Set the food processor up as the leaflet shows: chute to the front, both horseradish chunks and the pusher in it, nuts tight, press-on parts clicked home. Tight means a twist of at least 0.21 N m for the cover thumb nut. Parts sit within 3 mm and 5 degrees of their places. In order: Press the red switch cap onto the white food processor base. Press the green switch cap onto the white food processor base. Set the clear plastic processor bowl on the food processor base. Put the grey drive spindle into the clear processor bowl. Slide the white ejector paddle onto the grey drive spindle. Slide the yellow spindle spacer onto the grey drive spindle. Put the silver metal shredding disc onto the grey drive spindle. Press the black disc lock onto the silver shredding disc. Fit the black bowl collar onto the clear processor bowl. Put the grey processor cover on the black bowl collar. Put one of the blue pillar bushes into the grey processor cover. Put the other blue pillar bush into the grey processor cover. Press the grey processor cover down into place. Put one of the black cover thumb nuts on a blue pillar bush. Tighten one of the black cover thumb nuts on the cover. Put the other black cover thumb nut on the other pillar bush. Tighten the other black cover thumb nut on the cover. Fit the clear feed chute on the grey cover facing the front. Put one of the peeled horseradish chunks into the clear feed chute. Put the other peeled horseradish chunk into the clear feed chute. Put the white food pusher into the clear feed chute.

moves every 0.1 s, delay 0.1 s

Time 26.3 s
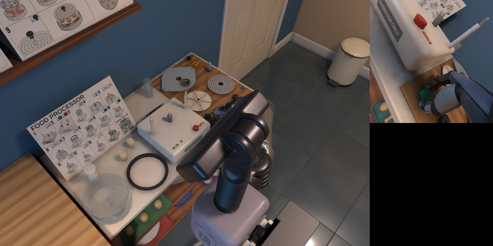C553 R541806488500600500412500547024t513519604i520555606m505556605r492534555e569710427

Rt500501500i500497499m500501500
R499497499t501514497i499492498m500497498r500500499
R498485499t502525493i498488496m500492496r500500497
R496470499t503527490i498486495m500489495
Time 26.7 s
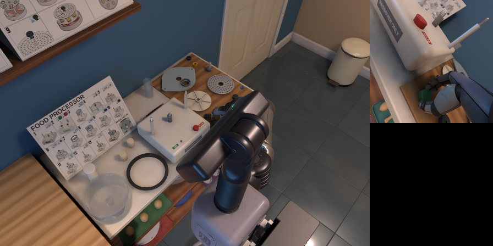C553 R541805488500600500412500547021t512521604i520554605m505555604r492534554e569709427

R487455498t503525491
R477446495t503525491i498485495m499488495r500500498e510453499
R463447489t503525491r500500498e504451498
R453452483t504528489i497483494m499486494r500500498
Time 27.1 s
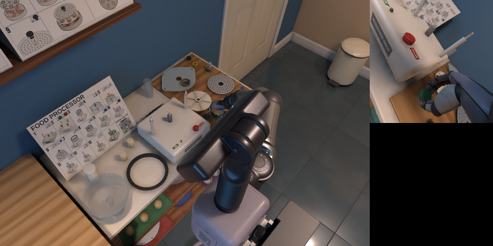C553 R533788486500600500412500547020t512522604i521554605m504554604r492534551e573696427

R446461475t504529489r500500498
R444470467r500500498
R445478459r500501498
R447485452
